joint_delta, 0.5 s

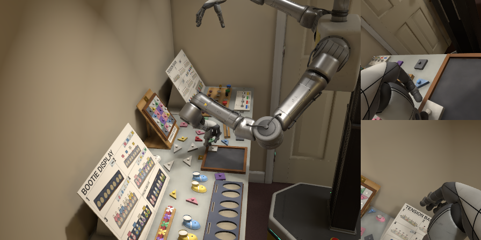R joints 103 43 -55 88 -109 98 -117, 625 -11 518, 5 0 -100, 100 0 5, 104, tips 9 -10 133, 25 112 135, 7 113 135, -11 113 131. L joints 29 46 -23 92 95 -100 -85, 539 313 41, -2 -5 -100, 47 88 -6, 9, tips 17 -33 122, 18 -69 124, 7 -47 76, -11 -44 68. Torso joints 768. Camera 195 1583 880, 32 -82 -47, -94 -33 -6

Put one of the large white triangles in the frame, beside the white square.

L446508571567424662788505t500503500i500497500m500500503r500501502
